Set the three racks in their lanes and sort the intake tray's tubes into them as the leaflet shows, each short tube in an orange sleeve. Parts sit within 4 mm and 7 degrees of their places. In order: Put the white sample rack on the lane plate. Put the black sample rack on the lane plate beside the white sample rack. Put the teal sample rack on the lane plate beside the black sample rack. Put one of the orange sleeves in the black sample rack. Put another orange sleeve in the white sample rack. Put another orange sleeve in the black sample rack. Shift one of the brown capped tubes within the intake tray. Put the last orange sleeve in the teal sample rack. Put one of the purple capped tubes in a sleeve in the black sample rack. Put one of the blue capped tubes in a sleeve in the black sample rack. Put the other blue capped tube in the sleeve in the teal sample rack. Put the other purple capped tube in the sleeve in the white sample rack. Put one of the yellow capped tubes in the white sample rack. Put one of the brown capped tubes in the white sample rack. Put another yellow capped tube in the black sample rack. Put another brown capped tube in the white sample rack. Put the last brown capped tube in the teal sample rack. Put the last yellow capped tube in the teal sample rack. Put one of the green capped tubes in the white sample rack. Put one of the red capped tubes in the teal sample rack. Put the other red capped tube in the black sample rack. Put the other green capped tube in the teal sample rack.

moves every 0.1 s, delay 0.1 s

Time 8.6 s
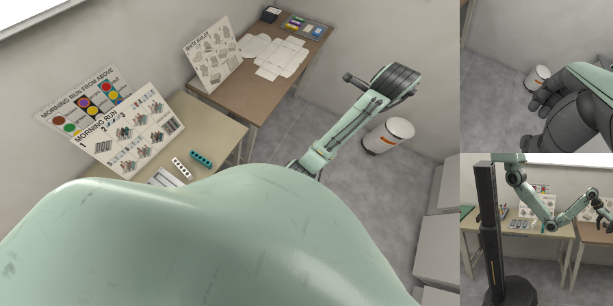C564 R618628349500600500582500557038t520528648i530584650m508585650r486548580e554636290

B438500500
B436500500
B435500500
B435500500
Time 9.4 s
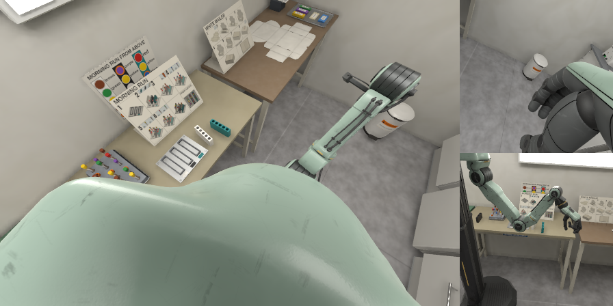C564 R618628349500600500582500557038t520528648i530584650m508585650r486548580e556636293

B443500499
B446500499
B450500500
B453500500
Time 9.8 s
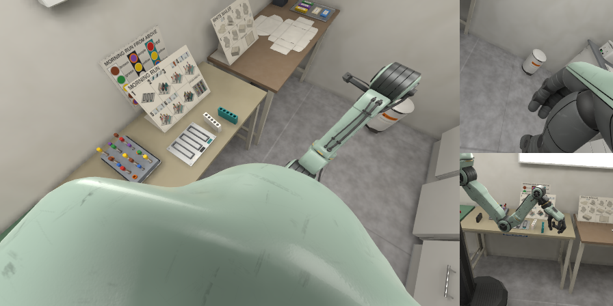C564 R618628350500600500582500557038t520528648i530584650m508585650r486548580e554636291

B458500500
B463500500
B467500500
B473500500
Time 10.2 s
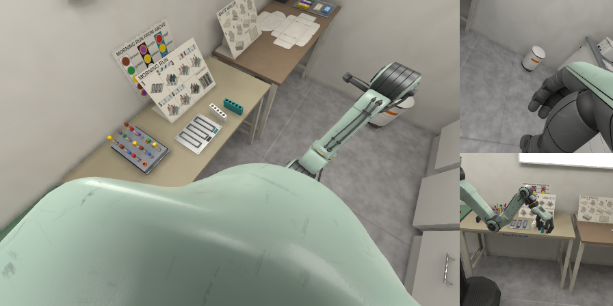C564 R618628350500600500582500557038t520528648i530584650m508585650r486548580e555636292

B479500500
B484500500
B490500500
B496500500
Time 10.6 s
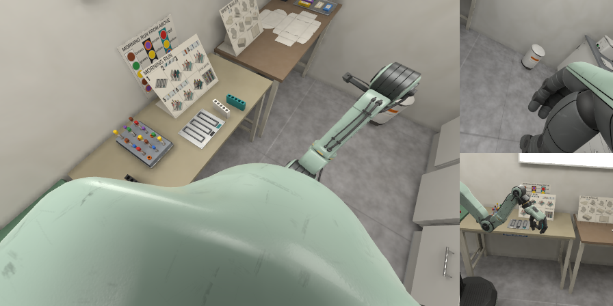C564 R618628350500600500582500557038t520528648i530584650m508585650r486548580e555636291

B499500503
B500500510
B500500518
B500500525
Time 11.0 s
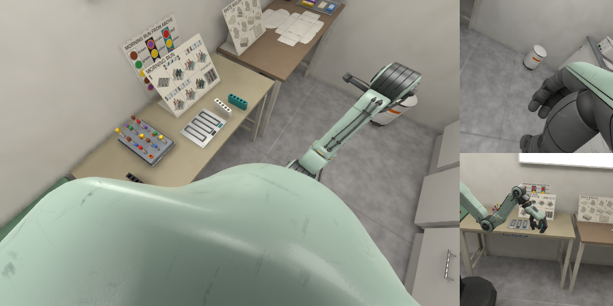C564 R618628349500600500582500557038t520528648i530584650m508585650r486548580e554636290

R498499501 B500500532
B500500539
B500500545
B500500550
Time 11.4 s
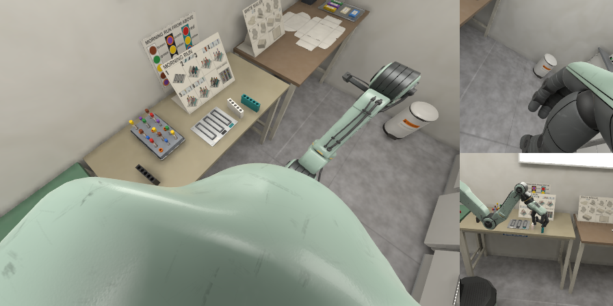C564 R618628350500600500582500557038t520528648i530584650m508585650r486548580e554636290

B500500555
R499500500 B500500559
B500500562
B500500564
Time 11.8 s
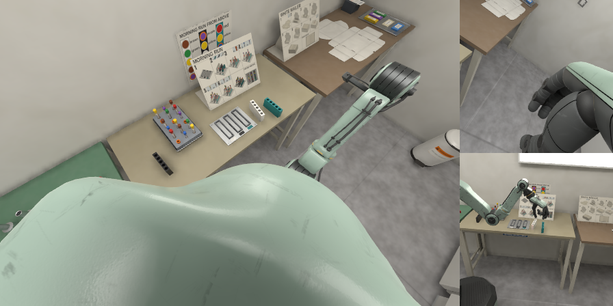C564 R617628350500600500582500557038t520528648i530584650m508585650r486548580e556636289

B500500566
B500500567
B500500567
B500500565
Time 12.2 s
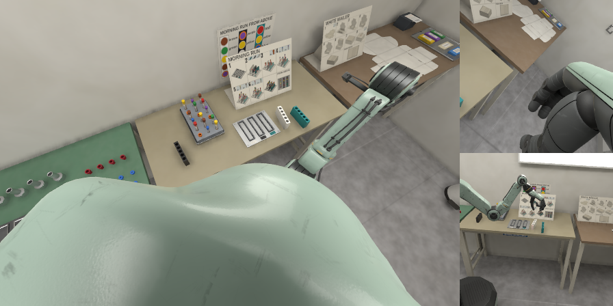C564 R617628350500600500582500557038t520528648i530584650m508585650r486548580e554636290

B500500563
B500500560
B500500556
B500500552
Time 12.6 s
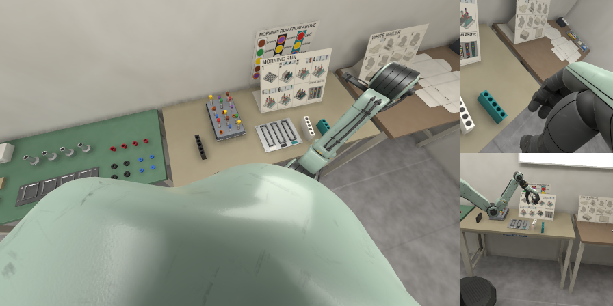C564 R617628350500600500582500557038t520528648i530584650m508585650r486548580e555636289

B500500547
B500500541
B500500535
R501500499 B500500528
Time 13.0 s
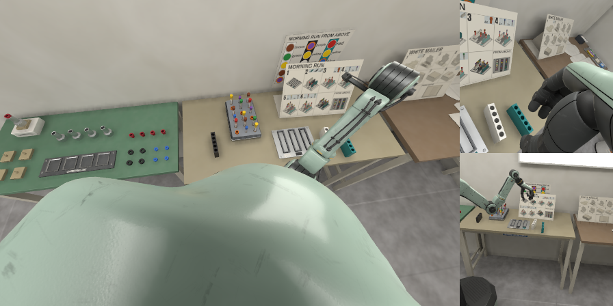C564 R618628350500600500582500557038t520528648i530584650m508585650r486548580e555636290

B500500521
B500500514
R501500499
hold
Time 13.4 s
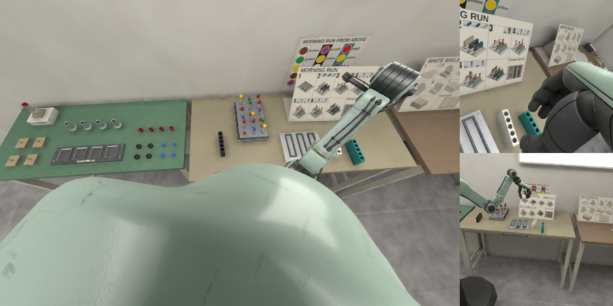C564 R618628350500600500582500557038t520528648i530584650m508585650r486548580e554636290

hold
hold
hold
R504508502500503500500
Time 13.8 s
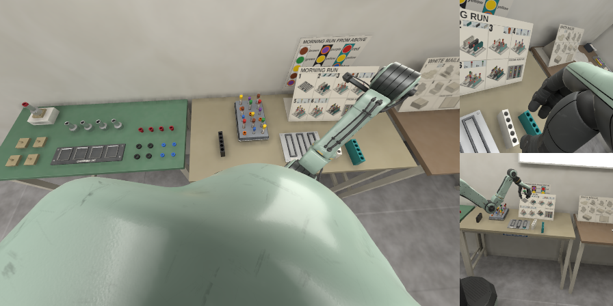C564 R618628349500600500582500557038t520528648i530584650m508585650r486548580e554636290

R509518503500507500500
R513529505500511500500
R517536507500515500500
R519540508500516499500
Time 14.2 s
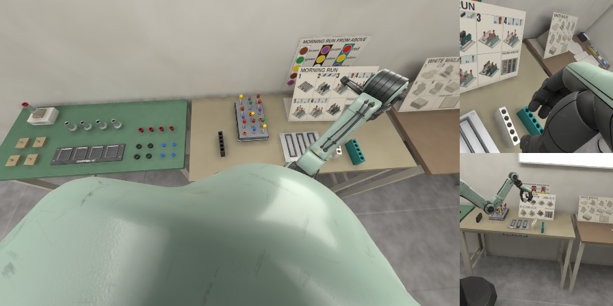C564 R622638351499600500589501546038t520528648i530584650m508585650r486548580e552637290

R519540508500516499500
R519541508500517499500
R520541508501517499500
R520541507501517499500
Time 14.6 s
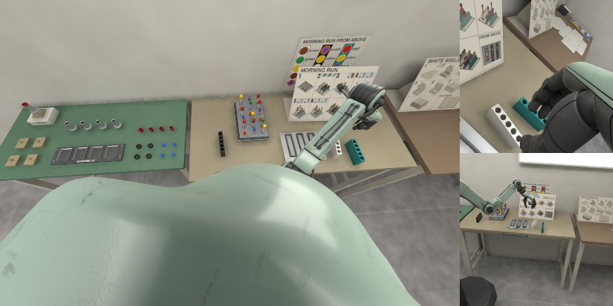C564 R631656355499600499598501522038t520528648i530584650m508585650r486548580e550639290

R519541507500517499500
R518539508500516499500
R517535508500514498500
R513527506501511498500
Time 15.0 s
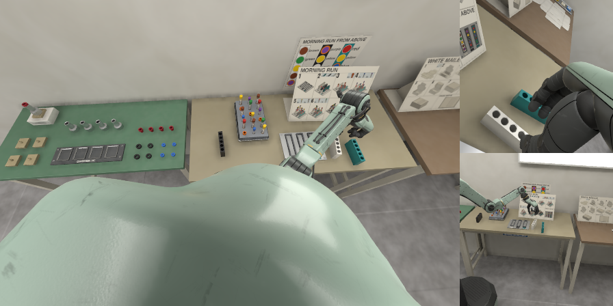C564 R641675358499600499600501495038t520528648i530584650m508585650r486548580e552634294

R508518503501507499500
R504508501500504499500
hold
R500500500
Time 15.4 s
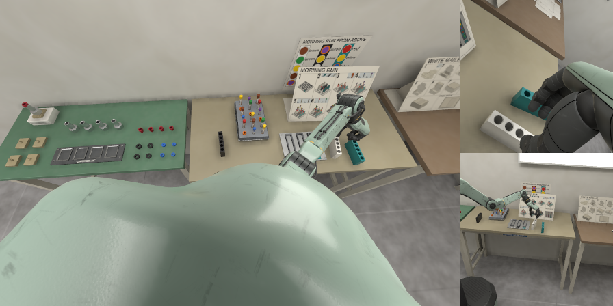C564 R643680359500600500599500488038t520528648i530584650m508585650r486548580e554632296

hold
R501502499
R503511497
R504521494
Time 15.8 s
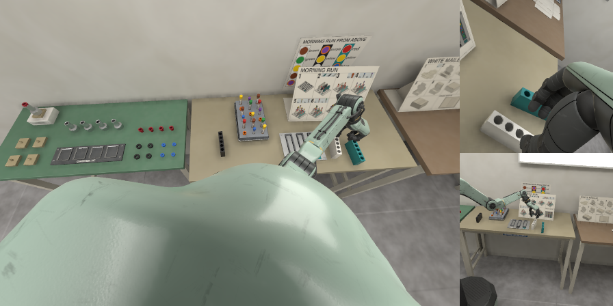C564 R643681359500600500599500488038t520528648i530584650m508585650r486548580e554632296

R503532496
R501539499t500501500m500498500
R499534500t500504500i500496500m500495500
R499523500m500495500
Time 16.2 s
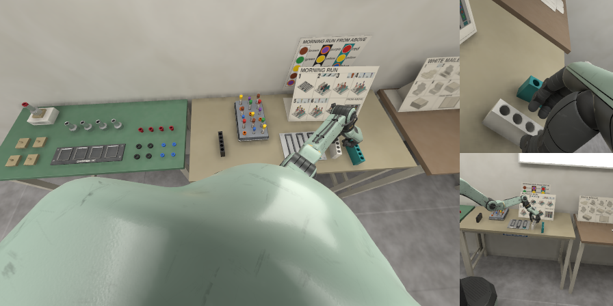C564 R644697357500600499599500488036t520529648i530584650m508583650r486548580e554632295

R499511501501500500500t500504500i500496500m500495500
R500504500t500503500i500496500m500495500
R500500500t500503500i500496500m500495500
Rt500503500i500496500m500495500
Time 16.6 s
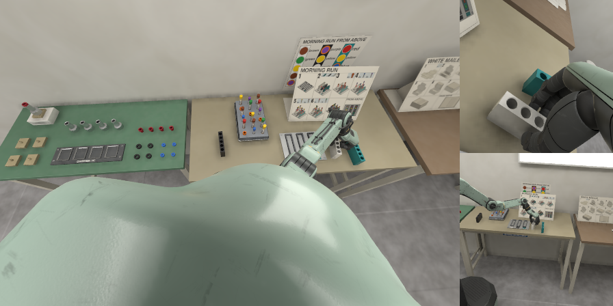C564 R644700357500600500599500488026t520533648i530579650m508577650r486548580e554632295

Rt500503500i500496500m500495500
Rt500499500i500496500m500500499
Ri500496500m500501499
Rt500506499i500499500m500496499
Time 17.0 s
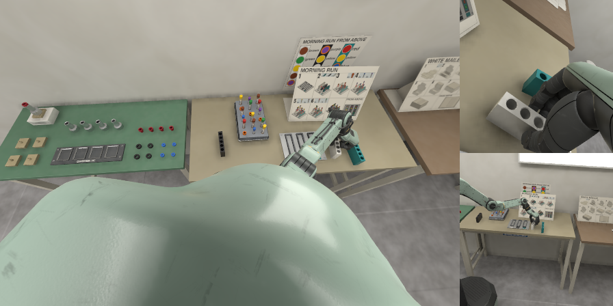C564 R644700357500600500599500488023t520533649i531574650m508575650r486548580e554632295

Rt501519495i499494498m500490497r500501497
Rt503530490i498489495m499485494r500500496
Rt503532489i498486495m499484493
R500498500r500500497
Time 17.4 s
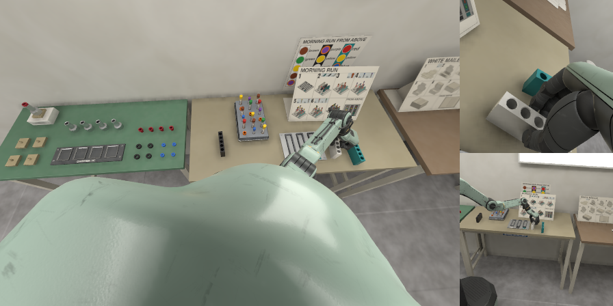C564 R644700357500600500599500488019t520536648i530574649m508574650r486548577e554632295

R500489500t503530489r500500497
R498480500m499484493r500500497
R490473500500499500500r500501497
R480473501500498500500r500501497
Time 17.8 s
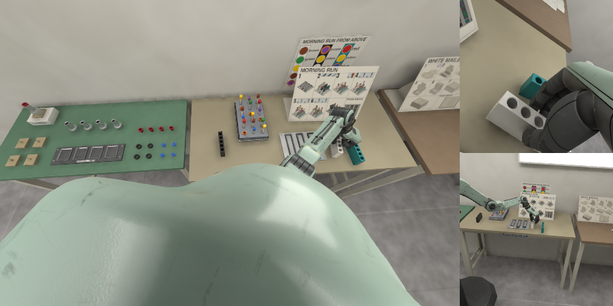C564 R642692357500600500599500488019t520536648i531574650m508574650r486549573e552635294

R468482502499497500500
R457492503499496500500r500501497
R451498504500495501500
R450500503500495501500
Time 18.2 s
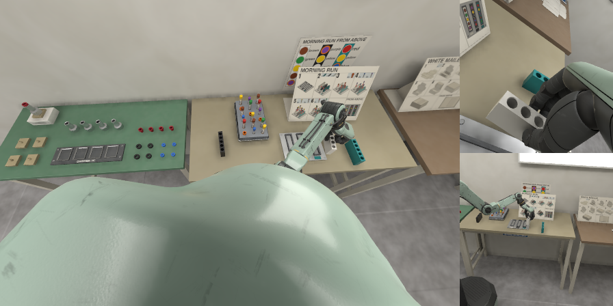C564 R628687359500600500600500493018t520536648i531574650m508574650r486550569e544641291

R450501502499496500500r500502498
R450500503499496500500
R450500504500495501500
R451501503500495501500
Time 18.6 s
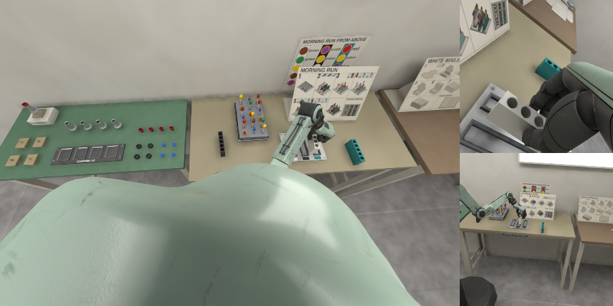C564 R603687360501600501600499501018t520536648i531574650m508574650r486552567e528651284

R455502502499496501500
R462502502499497501500
R475507502500498501500
R488512502
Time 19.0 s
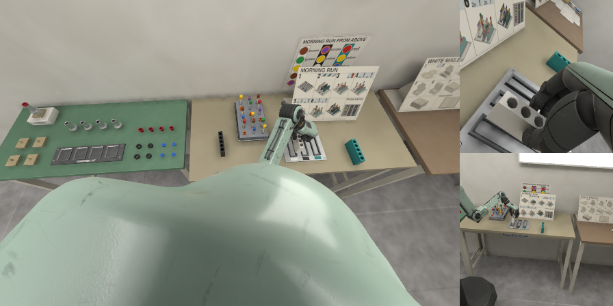C564 R587689361501600500600499506019t520536648i531574650m508574650r486552567e521654280

R496509501
hold
hold
hold
R499501499496499501500t502526491i498487495
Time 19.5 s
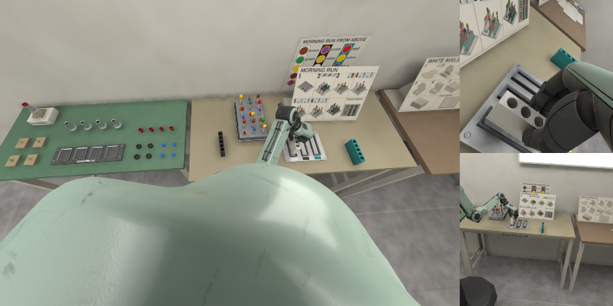C564 R586691361500600500600500506019t520536648i531574650m508574650r486552567e520654279

R499502499493498501500t502524492i498488496m500485494
R500503500493498501500t501523493i498489496m500486494
R500503500494498501500t501522493m499487494
R499505500t501521493i499490497
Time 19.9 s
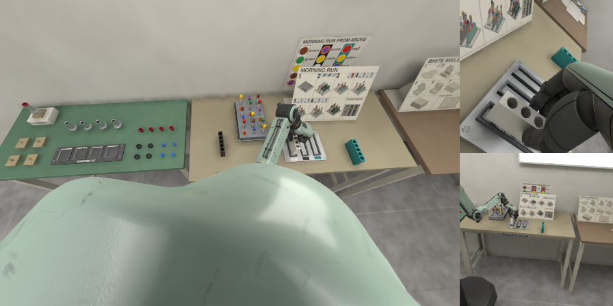C564 R585692361499600492600502508019t520536648i530574650m509573650r486552567e521653282

R499509501i499491497
R500507503
R500503506501500500500
R499504504503500500500t502523493i499490497
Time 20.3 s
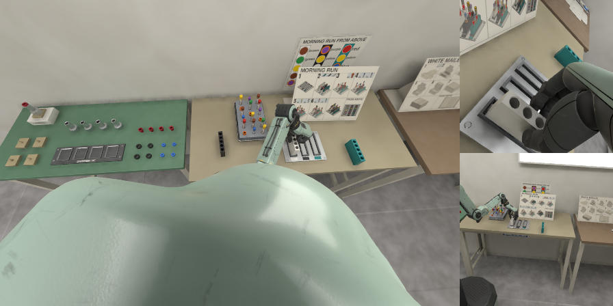C564 R586695362498599490600503509019t520536648i530574649m508573650r486552567e522653283

R499506501505500500500t502524492m500486494
R500507498506500501500t503525492i499489497
R499509496505500501500
R499509497503500500500
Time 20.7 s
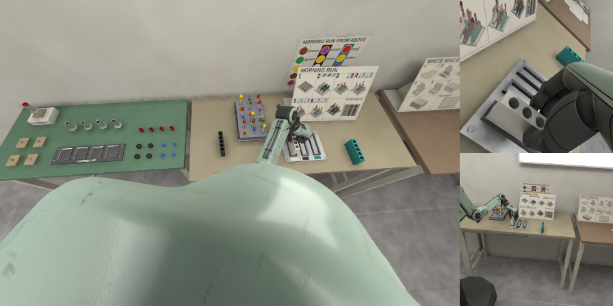C564 R586696363498600498600502509019t520536648i531574650m509574650r486552567e521654280

hold
hold
hold
R499501499t503523493i498491497
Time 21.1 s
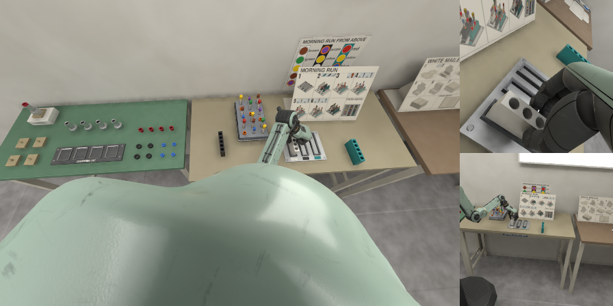C564 R586697362498600500600502509019t519536648i531573650m509573650r486552567e520655278

R500500497
R500502498
R499503500t502522493m498487494
R499502501
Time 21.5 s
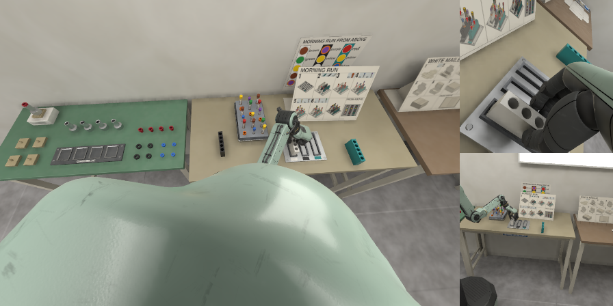C564 R585697360498600500600502509019t520535648i530574650m509573650r486552567e520655277

hold
R499500500500500501500
hold
hold
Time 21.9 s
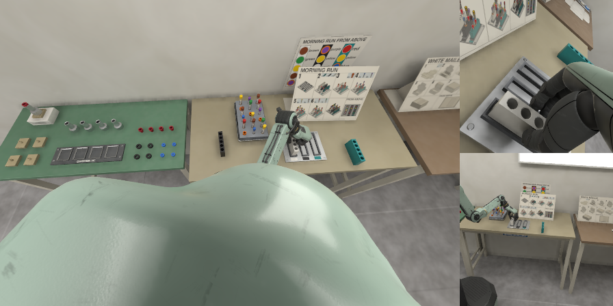C564 R585698361498600499600502509019t520535648i530574650m508573649r486552567e520655278

R499500500t501518495i499492498m500490496
Rt500506499i500497499m500497499
Rt500499500i500501500m500501500
hold
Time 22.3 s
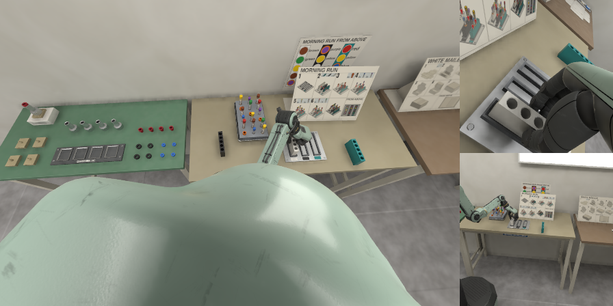C564 R585698361498600499600502509021t520534649i531575650m508574650r486552567e520655278

Ri500501500
Rt500499500m500501500
Rt500497500i500503500m500503500
Rt500495500i500504500m500504500
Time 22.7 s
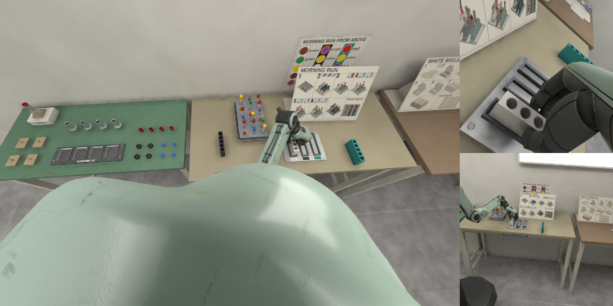C564 R585698361498600499600502509024t520533649i531576650m508576650r486552567e520655278

Rt500497500
Rt500500499m500501500
R500498499t500501500i500502500m500502500r500498505
R500489499t500497500i500504500m500505500r500498506
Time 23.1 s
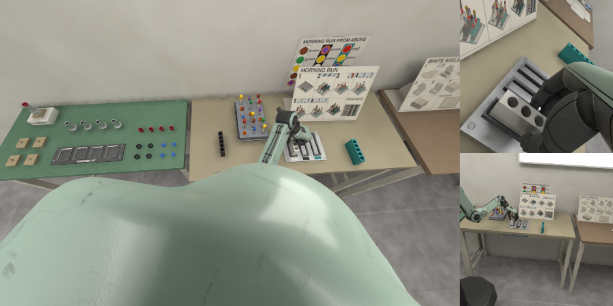C564 R585698361498600499600503509031t520530648i531580650m508579650r486551568e520655278

R500478500i500504500m500505500r500499506
R497465501r500499507
R491457500501500500500t500499500r500499506
R479459500502500500500r500499505
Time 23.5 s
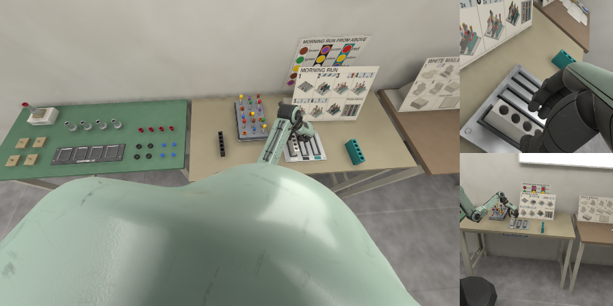C564 R584686361498600500600502509038t520527648i531584650m508584650r486549576e521654279

R466468499503500500500r500499502
R456481499504499501500
R450492499504499501500
R448499499504500501500
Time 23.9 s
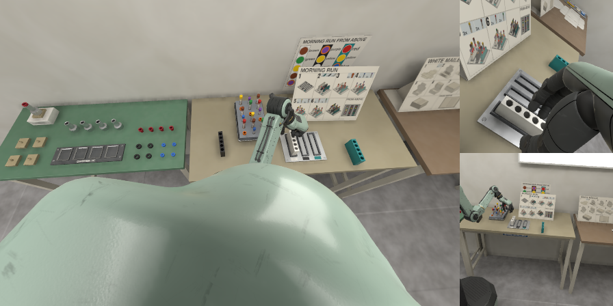C564 R566674361498600507599501510038t520527648i531584650m508584650r486548579e514656277

R448501499505500501500
R448501499505499501500
R448501498505499501500
R447501499505499501500
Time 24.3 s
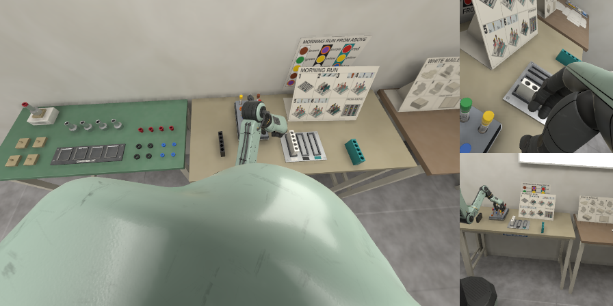C564 R546674361498599514599501510038t520527648i531584650m508584650r486548579e508658271

R448500499505499501500
R448501499505500502500
R448501499505500502500
R448501499505499501500
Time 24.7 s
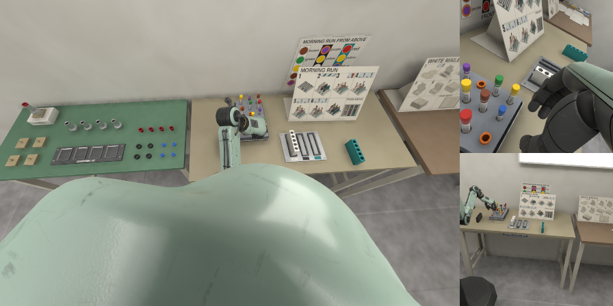C564 R520674361497597523599500511038t520527648i531584650m508584650r486548579e501660265

R447501499505499501500
R447501499505499501500
R449504499505499501500
R458514499504499501500
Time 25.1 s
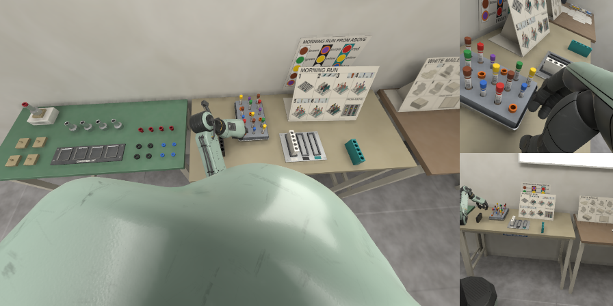C564 R498674360497595531599499512038t520527648i531584650m508584650r486548579e496660263

R468524499503499502500
R481525499
R493521500
R499512500
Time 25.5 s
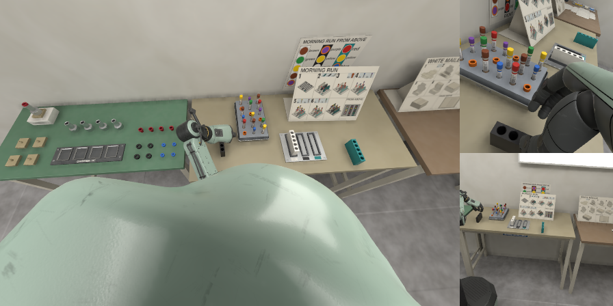C564 R488684360496594534599500512038t520527648i531584650m508584650r486548579e496660260

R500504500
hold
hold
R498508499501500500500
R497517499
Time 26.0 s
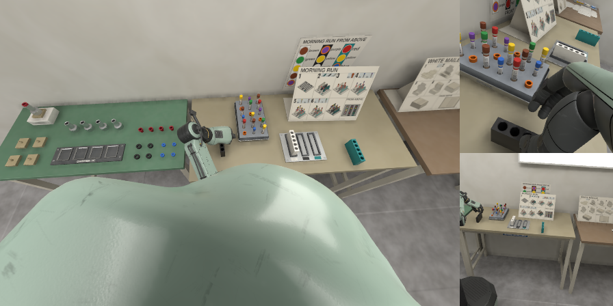C564 R488685361495594534599500512038t520527648i531584650m508584650r486548579e496661259

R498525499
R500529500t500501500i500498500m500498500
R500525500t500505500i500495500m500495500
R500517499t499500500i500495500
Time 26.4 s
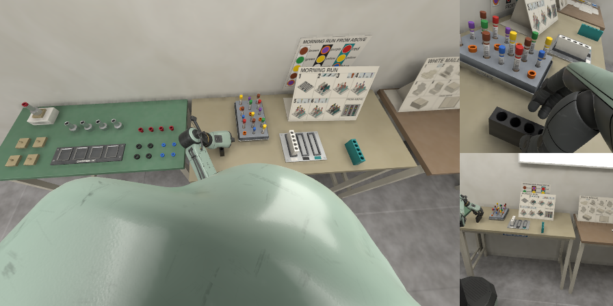C564 R487695360496594534599500512038t520527649i531584650m508584650r486548579e497661257

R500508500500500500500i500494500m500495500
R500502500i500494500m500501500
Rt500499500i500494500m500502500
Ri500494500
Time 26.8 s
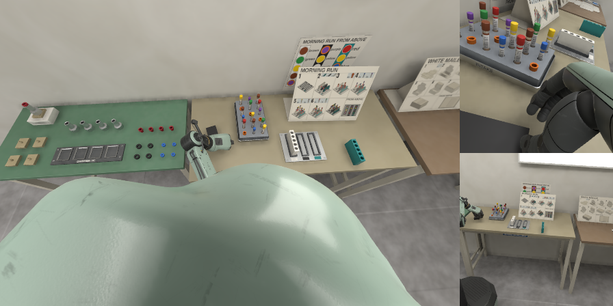C564 R487700360496594534599500512032t519527649i531577650m508579650r486548579e497661257

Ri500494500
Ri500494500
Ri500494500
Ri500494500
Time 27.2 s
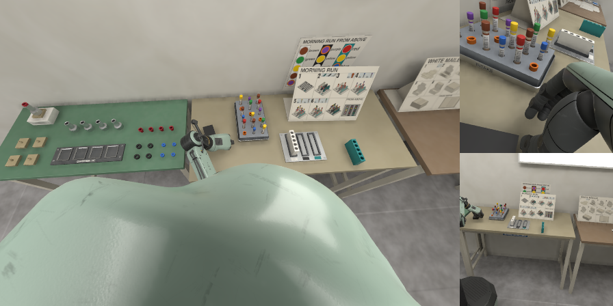C564 R487700360496594534599500512029t519527649i531569650m508581650r486548579e497661257

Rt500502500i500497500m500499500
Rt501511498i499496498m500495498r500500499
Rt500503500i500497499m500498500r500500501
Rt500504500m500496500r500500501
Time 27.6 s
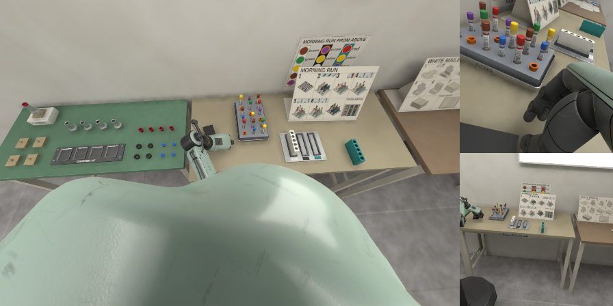C564 R487700360496594534599500512022t520530648i530563650m508579650r486548579e497661257

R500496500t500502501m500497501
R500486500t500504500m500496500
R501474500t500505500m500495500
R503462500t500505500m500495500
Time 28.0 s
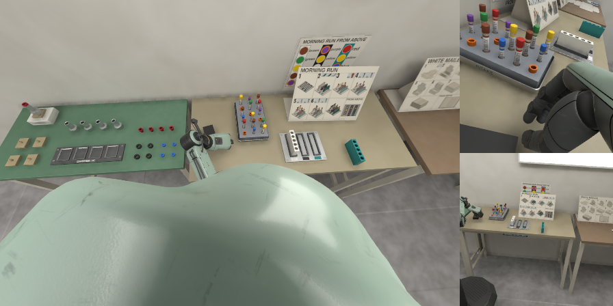C564 R487695360496594534599500512013t520536648i531561649m508574650r486548580e497661257

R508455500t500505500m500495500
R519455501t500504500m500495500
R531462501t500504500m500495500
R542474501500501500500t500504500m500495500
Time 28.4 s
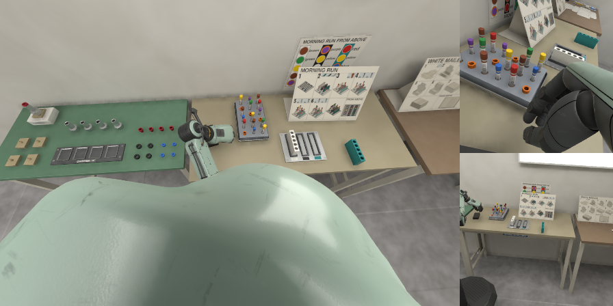C564 R494676360495594534599500513004t520541648i531561649m508568650r486548580e497660261

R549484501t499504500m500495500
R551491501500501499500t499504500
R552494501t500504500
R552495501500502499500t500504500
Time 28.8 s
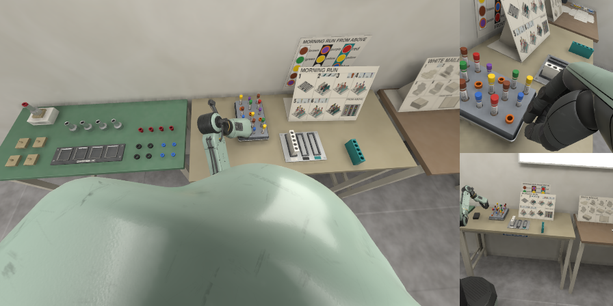C564 R515670361495594534599501512000t519546648i531561649m508562650r486548580e501661261

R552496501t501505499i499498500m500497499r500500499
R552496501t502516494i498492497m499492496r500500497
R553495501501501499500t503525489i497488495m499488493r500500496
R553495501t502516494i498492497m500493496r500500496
